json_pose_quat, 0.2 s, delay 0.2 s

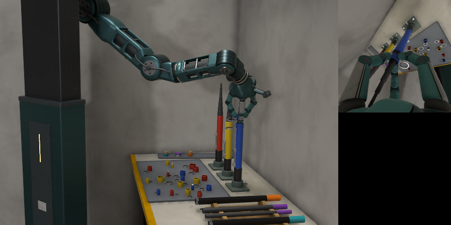R 306 -518 275, 35 21 -91, -84 50 -21, 22, tips 0 -19 153, 16 9 152, -17 10 152. Base. Camera -1062 -1232 548, 79 59 -17, 61 -80 1
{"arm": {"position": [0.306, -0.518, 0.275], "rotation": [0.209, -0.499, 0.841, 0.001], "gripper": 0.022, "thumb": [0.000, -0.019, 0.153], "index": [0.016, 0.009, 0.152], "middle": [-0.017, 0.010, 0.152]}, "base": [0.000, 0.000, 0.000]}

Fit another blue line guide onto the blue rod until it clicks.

{"arm": {"position": [0.307, -0.517, 0.267], "rotation": [0.217, -0.498, 0.840, 0.002], "gripper": 0.024, "thumb": [0.000, -0.020, 0.153], "index": [0.018, 0.010, 0.152], "middle": [-0.019, 0.010, 0.152]}}
